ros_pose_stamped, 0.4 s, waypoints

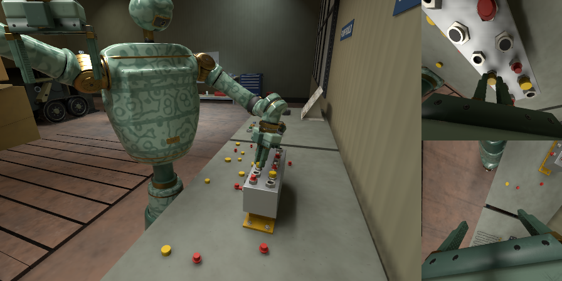R 382 -332 1383, 0 0 -100, 42 91 0, 110. L 430 200 1039, -6 -22 -97, 97 -25 0, 19. Base. Camera 901 -367 1395, -76 56 -34, 60 80 -4
right_pose: {position: {x: 0.3821, y: -0.3324, z: 1.3827}, orientation: {x: 0.216, y: 0.976, z: 0.001, w: 0.001}}
right_gripper: {position: 0.1100}
left_pose: {position: {x: 0.4302, y: 0.1999, z: 1.0391}, orientation: {x: 0.786, y: 0.608, z: -0.090, w: 0.070}}
left_gripper: {position: 0.0190}
base: {forward: 0.0000, left: 0.0000, turn_left: 0.000}

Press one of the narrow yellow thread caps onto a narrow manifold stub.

right_pose: {position: {x: 0.3823, y: -0.3323, z: 1.3827}, orientation: {x: 0.216, y: 0.976, z: 0.001, w: 0.001}}
left_pose: {position: {x: 0.4304, y: 0.1994, z: 1.0237}, orientation: {x: 0.786, y: 0.608, z: -0.089, w: 0.071}}
left_gripper: {position: 0.0004}
base: {forward: -0.0001, left: 0.0001, turn_left: 0.000}
